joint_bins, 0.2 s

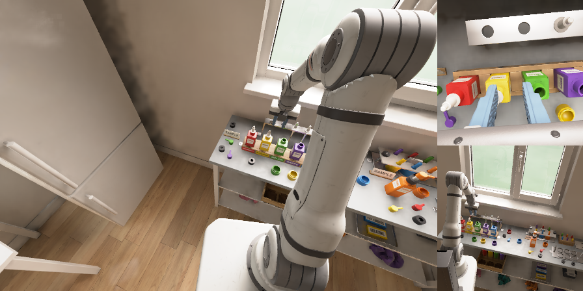R joints 4 26 109 -3 36 13, 593 -46 191, 16 -5 -99, -25 -97 0, 31. Torso joints 526. Base. Camera -3 161 750, 61 7 -79, 12 -99 0

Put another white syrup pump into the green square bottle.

145 141 106 133 136 108 71 128 128 128 128
